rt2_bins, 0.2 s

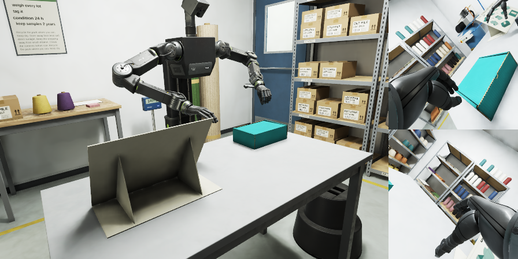R 471 -302 971, 52 10 -85, 84 14 53, 81, tips 13 -10 103, 18 89 104, 3 90 105, -11 90 102, -24 88 86. L 422 218 981, 31 -22 -93, -76 53 -38, 13, tips 13 -27 104, 17 -52 105, 4 -52 105, -11 -53 102, -23 -54 92. Base. Camera 1244 -1071 1281, -72 63 -29, 67 74 -5

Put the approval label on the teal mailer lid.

0 128 127 128 128 128 128 0 128 128 128 128 128 128 128 128 128 128 128 128 128 128 128 128 127 128 128 128 128 214 128 128 128 128 128 128 128 128 128 128 128 128 128 128 128 128 143 116
